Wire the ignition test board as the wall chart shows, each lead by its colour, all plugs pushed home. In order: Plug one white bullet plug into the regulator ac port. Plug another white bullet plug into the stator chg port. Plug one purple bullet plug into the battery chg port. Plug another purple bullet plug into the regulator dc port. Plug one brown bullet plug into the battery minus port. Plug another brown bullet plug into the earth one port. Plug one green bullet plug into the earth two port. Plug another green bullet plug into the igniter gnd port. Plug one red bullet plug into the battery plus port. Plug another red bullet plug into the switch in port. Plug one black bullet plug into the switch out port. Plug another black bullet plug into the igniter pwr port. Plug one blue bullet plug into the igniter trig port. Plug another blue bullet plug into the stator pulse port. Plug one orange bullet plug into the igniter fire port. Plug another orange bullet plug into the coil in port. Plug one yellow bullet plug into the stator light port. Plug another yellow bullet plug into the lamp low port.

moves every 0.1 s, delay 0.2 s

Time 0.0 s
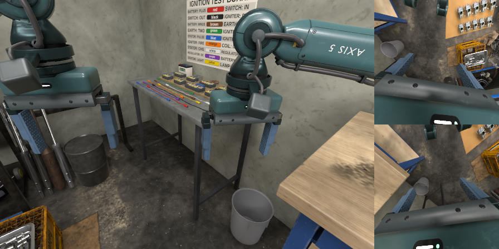C529 R528557323500600500401500487110e599515302 L456546314500600500401500487110e397504270 E493529

hold
R500498500 L500498500
R500491500e500491500 L500491500e500491500
R500483500e500482500 L500483500e500482500
R500477500e500478500 L500477500e500478500
R500474500e499478500 L500474500e501478500
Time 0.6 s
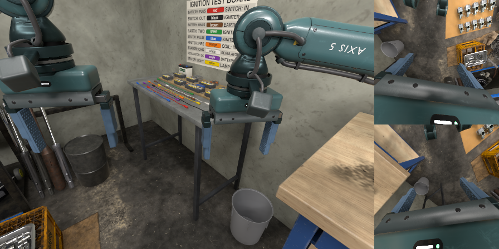C529 R528557323500600500401500487110e599516302 L456545314500600500401500487110e397505270 E493529

R500475500e499478500 L500475500e501478500
R500479500e500479500 L500479500e500479500
R500481500e500479500 L500481500e500480500
R500481500e500480500 L500481500e500480500
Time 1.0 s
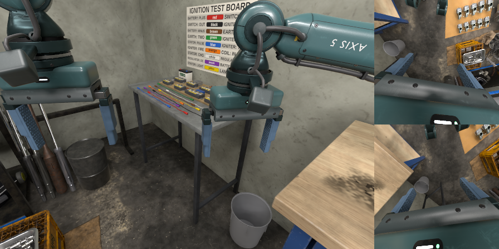C529 R528555323500600500401500487110e599516302 L456544314500600500401500487110e397505270 E493529

R500481500e500481500 L500481500e500480500
R500486500e501483501 L500486500e499482500
Re501490500 L500494500e499490501
hold
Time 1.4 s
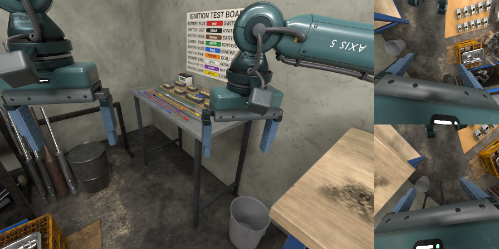C529 R528556323500600500401500487110e599516302 L456544314500600500401500487110e397504270 E493529

hold
hold
hold
R500499500
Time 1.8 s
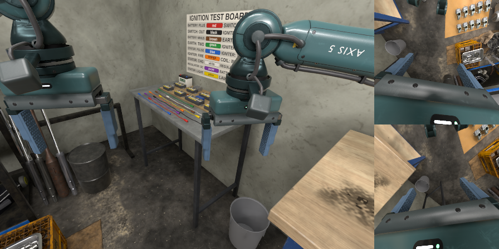C529 R528558323500600500401500487110e599515302 L456546314500600500401500487110e397504270 E493529

B503501500
B507502501
B512503501
B518504501
B523505502
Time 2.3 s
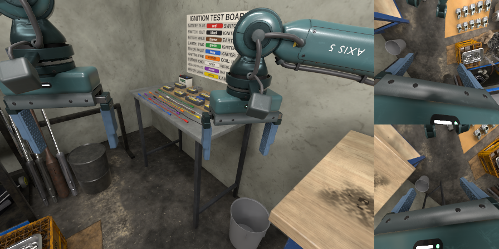C529 R528557323500600500401500487110e599515302 L456545314500600500401500487110e397504271 E493529

B528507503
B532508503
B537509503
B541510503
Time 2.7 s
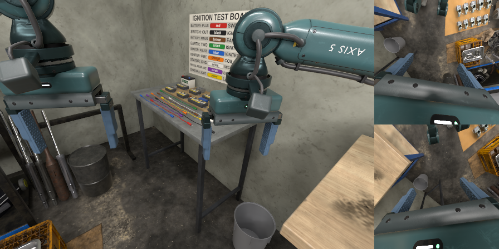C529 R528557323500600500401500487110e599515302 L456545314500600500401500487110e397504270 E493529

B545511504
B548512504
B553513505
B556513505
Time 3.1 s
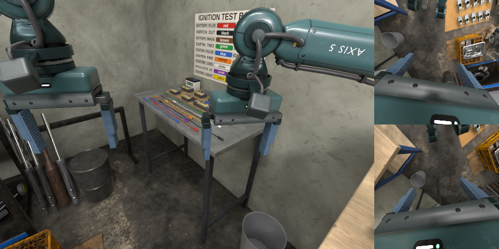C529 R528557323500600500401500487110e599515302 L456545314500600500401500487110e397504270 E493529

B559514505
B562515505
B564516505
B566517506
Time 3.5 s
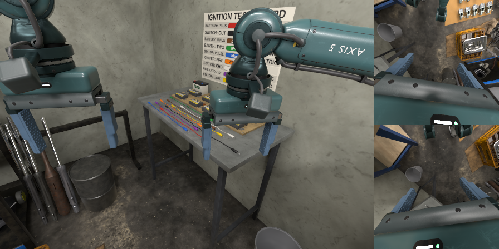C529 R528557323500600500401500487110e599515302 L456545314500600500401500487110e397504270 E493529

B567517506
B568517506
B570517506
B572517506
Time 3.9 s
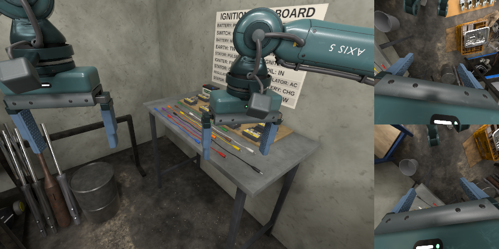C529 R528557323500600500401500487110e599515302 L456545314500600500401500487110e397504270 E493529

B572517506
B571518506
B571518506
B569517506
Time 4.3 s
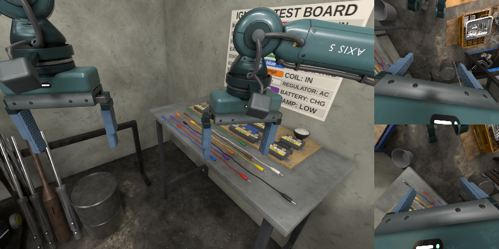C529 R528557323500600500401500487110e599515302 L456545314500600500401500487110e397504270 E493529

B568517506
B567516506
B565516506
B563515505
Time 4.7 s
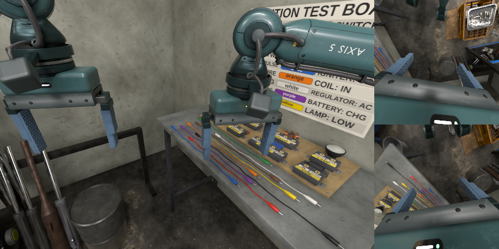C529 R528557323500600500401500487110e599515302 L456545314500600500401500487110e397504270 E493529

B560515505
B557514505
B553513505
B550512504
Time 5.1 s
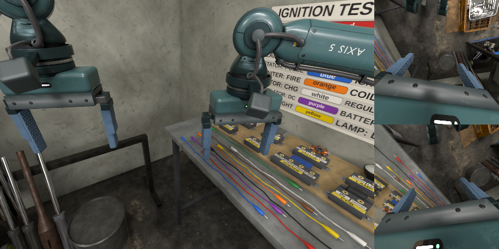C529 R528557323500600500401500487110e599515302 L456545314500600500401500487110e397504270 E493529

B546511504
B542511504
B538510503
B534508503
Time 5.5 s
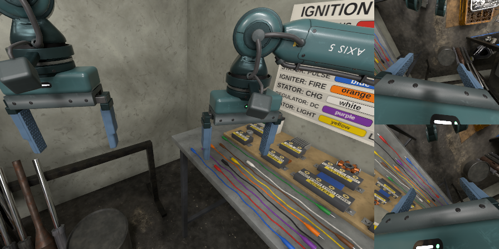C529 R528557323500600500401500487110e599515302 L456545314500600500401500487110e397504270 E493529

B529507503
B525506502
L500500499 B520505501
B514503501
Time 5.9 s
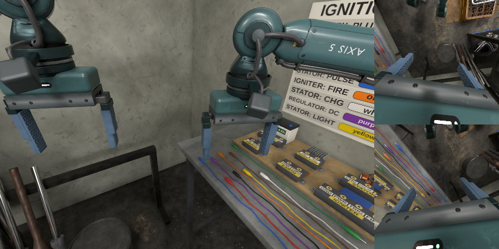C529 R528557323500600500401500487110e599515302 L456545314500600500401500487110e397504270 E493529

B509502501
hold
B502501497
B503502490
